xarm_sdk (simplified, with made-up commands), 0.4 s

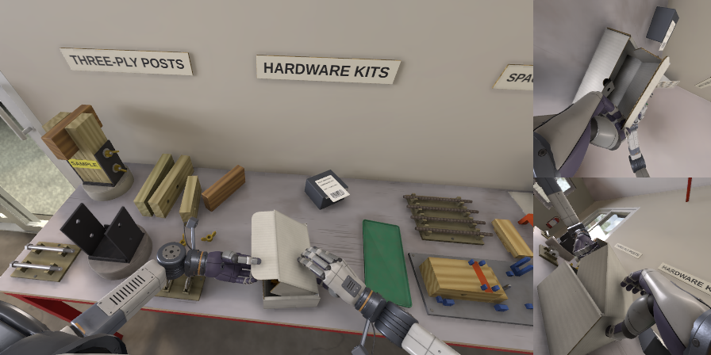R 437 -9 95, 41 68 -61, 16 61 78, 79, tips 15 0 124, 21 94 125, 4 94 125, -12 95 122, -27 93 108. L 389 125 163, 2 -91 41, -43 36 83, 0, tips 15 -36 123, 17 -53 125, 4 -49 123, -13 -48 122, -28 -50 110. Base. Head 17 46. Camera 127 24 759, 67 21 -72, 30 -96 0
right.set_servo_cartesian([436.8, -9.3, 95.0, 128.0, 8.3, 155.0])
right.set_gripper_position(702)
right.move_thumb(14.7, -0.2, 124.1)
right.move_index(21.0, 94.2, 125.1)
right.move_middle(4.0, 93.8, 125.3)
right.move_ring(-12.3, 94.6, 121.7)
right.move_little(-27.2, 92.9, 107.8)
left.set_servo_cartesian([388.8, 125.3, 162.7, 63.4, -22.4, 12.3])
left.set_gripper_position(0)
left.move_thumb(15.2, -36.2, 123.3)
left.move_index(17.4, -52.7, 124.5)
left.move_middle(4.2, -48.8, 123.2)
left.move_ring(-12.7, -48.1, 121.6)
left.move_little(-27.8, -50.3, 109.6)
base.move(0.0, 0.0, 0.0)
head.move(17.2, 45.8)

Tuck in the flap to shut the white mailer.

right.set_servo_cartesian([436.2, -8.0, 94.0, 128.8, 8.4, 155.6])
right.set_gripper_position(697)
right.move_thumb(15.0, 0.2, 124.4)
right.move_middle(4.0, 93.6, 125.3)
right.move_ring(-12.4, 94.4, 121.7)
right.move_little(-28.0, 95.8, 106.3)
left.set_servo_cartesian([390.6, 120.6, 143.1, 66.9, -21.6, 11.0])
left.move_thumb(14.5, -41.0, 122.4)
left.move_index(18.5, -48.9, 123.3)
left.move_middle(4.9, -47.3, 123.0)
left.move_ring(-12.7, -48.1, 121.7)
left.move_little(-27.8, -50.2, 109.6)
base.move(0.0, -0.1, 0.0)
